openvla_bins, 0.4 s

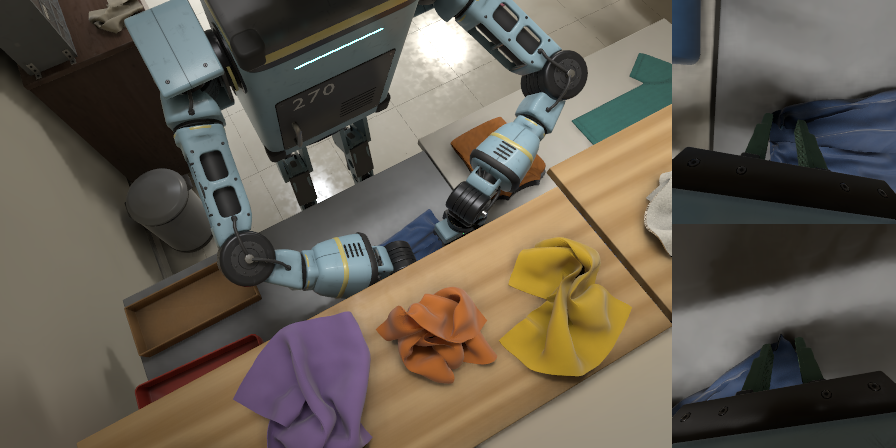R 167 202 1008, 18 59 79, -88 45 -13, 30. L 301 47 1066, 10 44 89, -89 45 -12, 30. Base. Camera 1045, -6 -37 -93

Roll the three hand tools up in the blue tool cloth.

128 128 128 128 128 128 60 128 127 128 128 128 128 61 128 128 128
